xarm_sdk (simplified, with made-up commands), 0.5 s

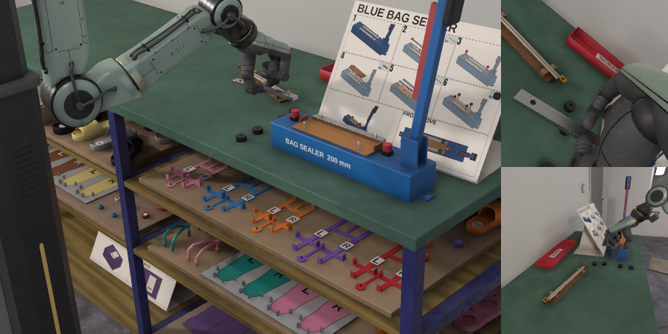R 502 -63 91, 3 -1 -100, 100 0 3, 3, tips 22 40 128, 25 70 130, 8 54 76, -14 51 67. Base. Camera -673 -1318 795, 59 66 -46, 73 -68 -5
arm.set_servo_cartesian([502.0, -62.7, 90.6, 178.1, 0.4, 89.9])
arm.set_gripper_position(21)
arm.move_thumb(22.4, 40.0, 128.2)
arm.move_index(25.2, 69.5, 130.4)
arm.move_middle(8.4, 54.2, 75.7)
arm.move_ring(-13.6, 51.3, 66.9)
base.move(0.0, 0.0, 0.0)

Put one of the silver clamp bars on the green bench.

arm.set_servo_cartesian([512.2, -4.9, 19.0, 177.2, 0.0, 89.8])
arm.set_gripper_position(0)
arm.move_thumb(23.0, 47.1, 124.8)
arm.move_index(25.5, 61.9, 126.4)
arm.move_middle(8.4, 53.8, 75.9)
arm.move_ring(-13.5, 51.3, 66.8)
base.move(0.1, 0.0, 0.0)
